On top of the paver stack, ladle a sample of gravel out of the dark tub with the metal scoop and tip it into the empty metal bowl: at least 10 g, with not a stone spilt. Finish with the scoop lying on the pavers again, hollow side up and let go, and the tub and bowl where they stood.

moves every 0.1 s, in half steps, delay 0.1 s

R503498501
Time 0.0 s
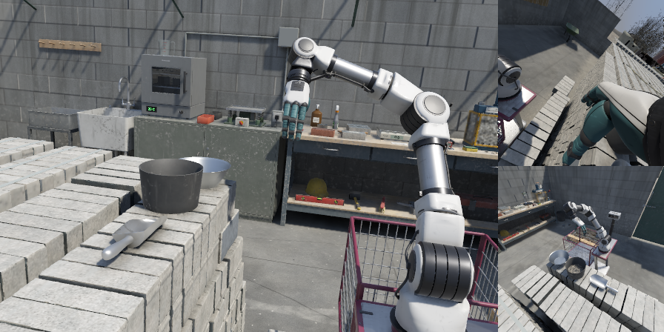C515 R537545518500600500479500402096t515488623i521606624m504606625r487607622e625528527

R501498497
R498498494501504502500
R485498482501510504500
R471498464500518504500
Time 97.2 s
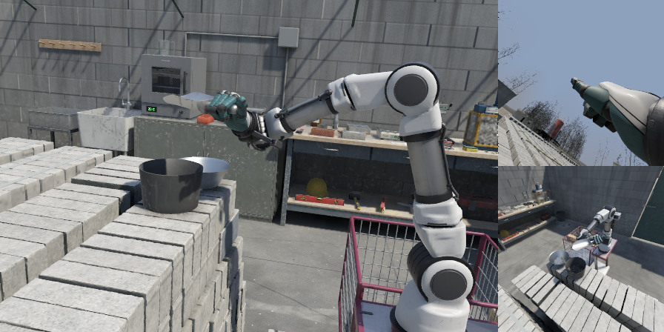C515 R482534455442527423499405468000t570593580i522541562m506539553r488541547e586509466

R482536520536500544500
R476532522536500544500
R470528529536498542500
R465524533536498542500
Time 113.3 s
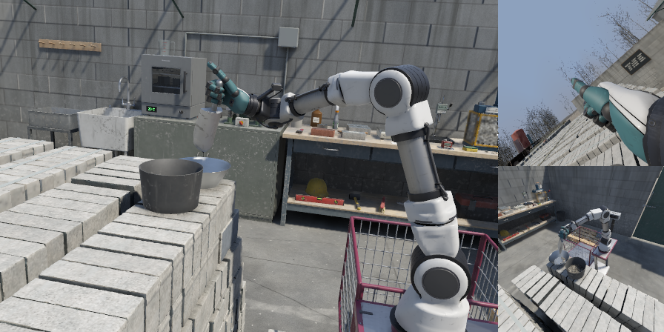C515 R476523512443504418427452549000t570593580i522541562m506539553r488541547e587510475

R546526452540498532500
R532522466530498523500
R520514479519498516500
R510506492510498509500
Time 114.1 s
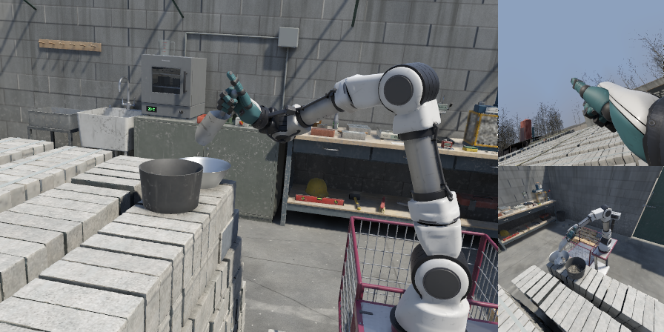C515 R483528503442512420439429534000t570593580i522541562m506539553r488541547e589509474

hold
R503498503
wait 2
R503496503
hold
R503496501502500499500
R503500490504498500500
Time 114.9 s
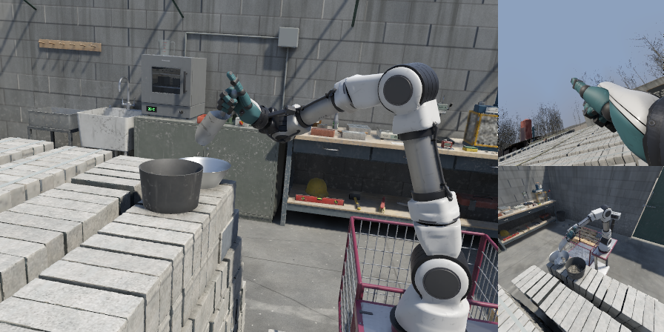C515 R483528503442512420438429534000t570593580i522541562m506539553r488541547e589509474

R501502474511496500500
R496510439519490499500
R494514408529484497500
R495522388535480495500
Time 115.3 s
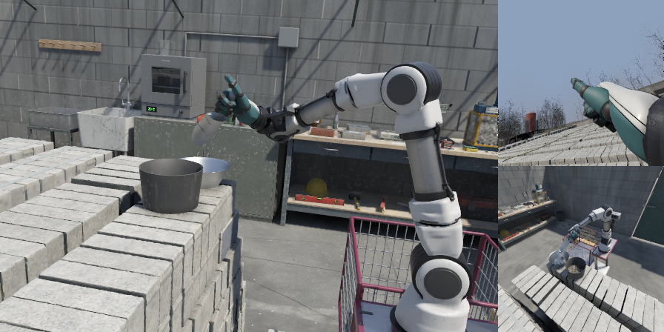C515 R482531492447522418436426521000t570593580i522541562m506539553r488541547e591508471

R495526382539478496500
R494528380540478497500
R495528386540478497500
R495530388541480495500
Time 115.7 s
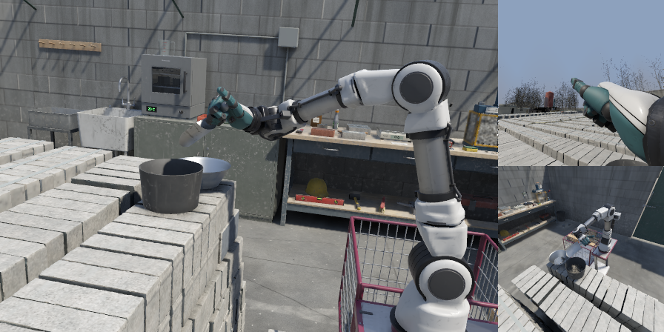C515 R481539467461545420433426491000t570593580i522541562m506539553r488541547e594507466

R492532390539484496500
R479538384536496494500
R461546376535512495500
R443554370533528496500
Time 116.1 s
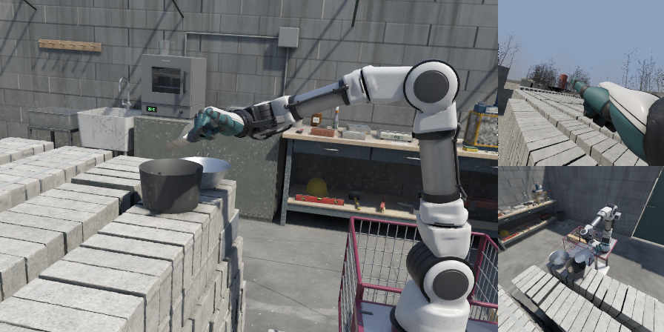C515 R474550441464568436430435471000t570593580i522541562m506539553r488541547e597506461

R431560370531540497500
R423562379529544497500
R424562386529544497500
R438556410525538497500
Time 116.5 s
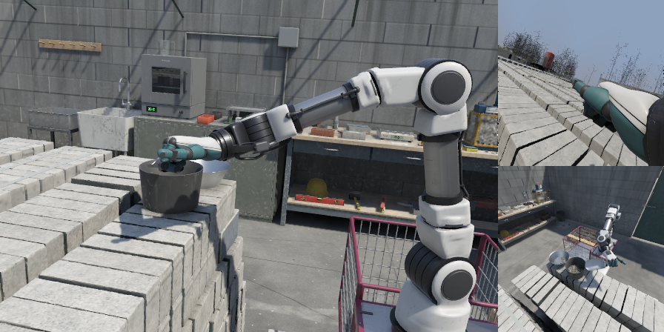C515 R459562419452578459422441479000t570593580i522541562m506539553r488541547e594506454

R454548436518530497500
R459542449516526498500e460518440
R463548454515522499500e463522420
R470558462513518499500e467528399
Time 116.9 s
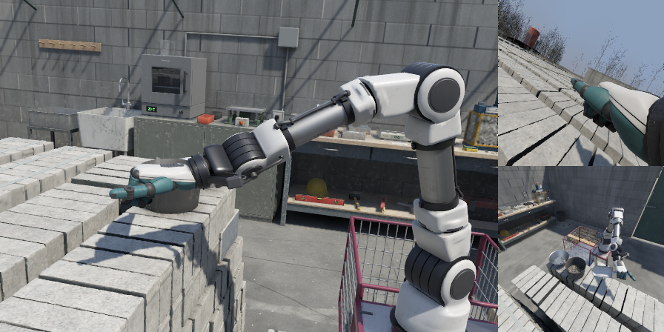C515 R450572408449583478417445486000t570593580i522541562m506539553r488541547e586510443

R482562475e476530400
R492562486e480530415
R498564494503502501500e482530426
R501560497e482532432
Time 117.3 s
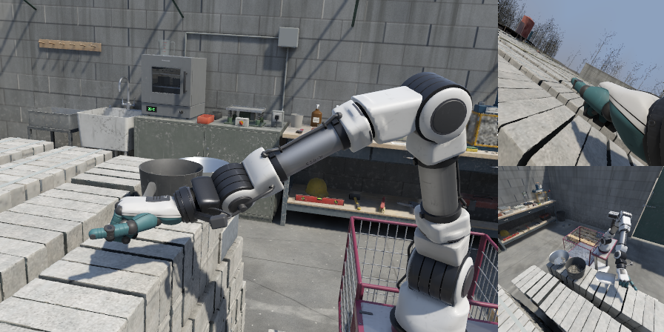C515 R447586404448583483417446488000t570593580i522541562m506539553r488541547e582515426

R502554495e484532436
R502544499e485530446
R502532499e488524458
R503524501e490520468
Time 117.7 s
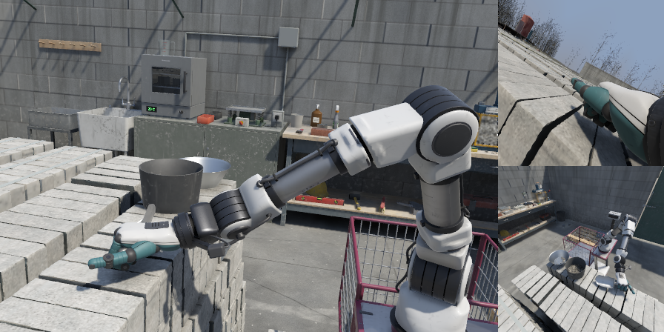C515 R447596403447583483417445488000t570593580i522541562m506539553r488541547e579521415

R503516503500502500500e492516475
R503508503e497512480
Re497508486
hold
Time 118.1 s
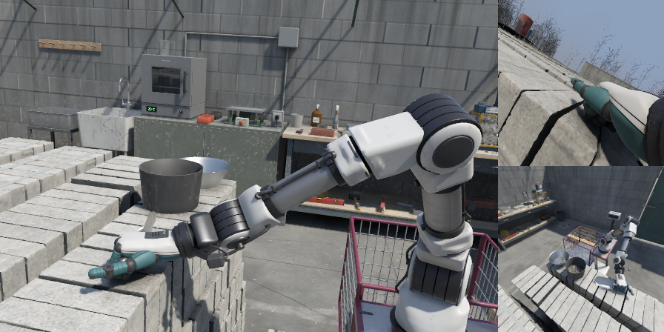C515 R447599403447583484417445489000t570593580i522541562m506539553r488541547e579523411

hold
R503496501
hold
hold
R503494501
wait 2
R503496501t497502500m500502497r499502497
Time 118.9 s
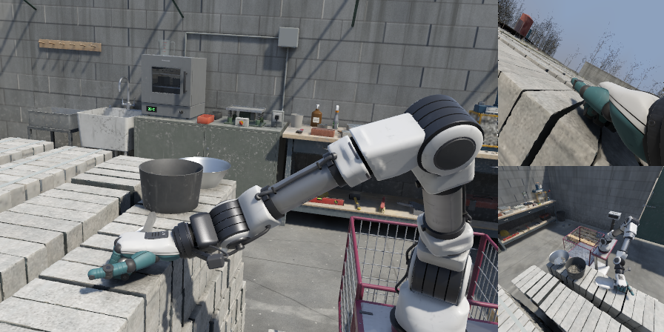C515 R447599403447583484417445489000t570593580i522541562m506539553r488541547e579523410

Ri500500502m500500503r500499503
Ri500508522m500504527r501499525
R503496501i500528538m499524550r500515549
Rt496502500i501538536m499541550r499535552
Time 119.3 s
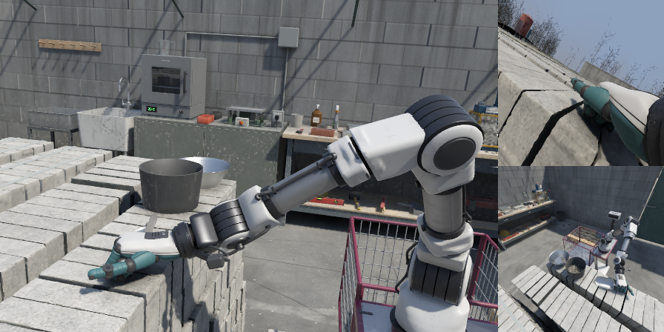C515 R447598403447583484417445489000t567594580i522556593m505547588r489543583e579523411

Rt497502500i501533520m499547536r498540534
Ri501518506m500538516r499526514
Rm501529505r500514505
Ri500501500m500509501r499512503
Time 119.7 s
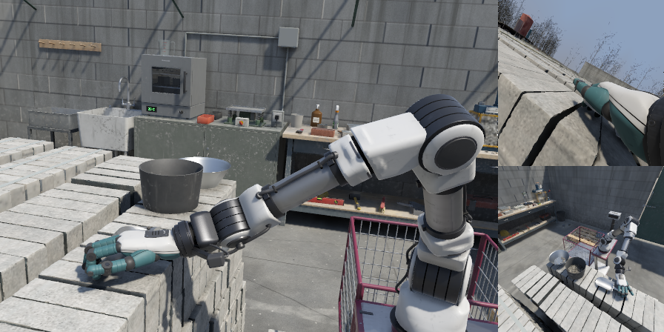C515 R447598403447583484417445489000t565596580i523581605m505596613r487578605e579523410

Rm500494499r499511503
Ri500499500m500487499
Rr500499500
Rm500494499r500493499
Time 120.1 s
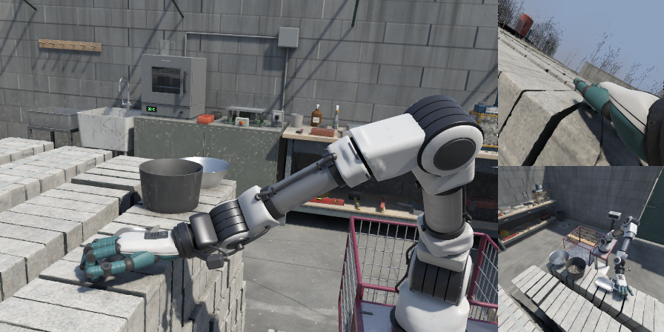C515 R447599403447583484417445489000t565596580i523580605m505588612r486585607e579523410

Rm500494499r500492499
Rr500495499
Rm500495500r500496499
hold
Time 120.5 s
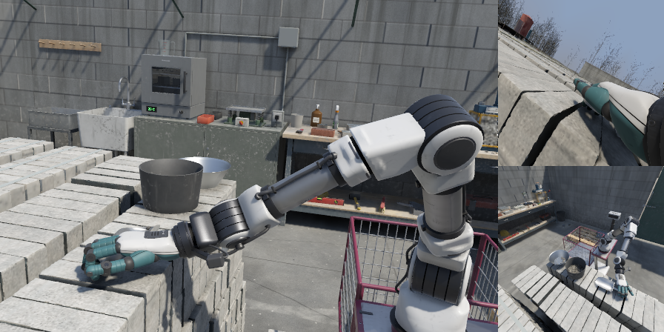C515 R447598403447583484417445489000t565596580i523580605m505585611r486580606e579523410

Rm499495500r501497499
hold
Rr501498500
hold
hold
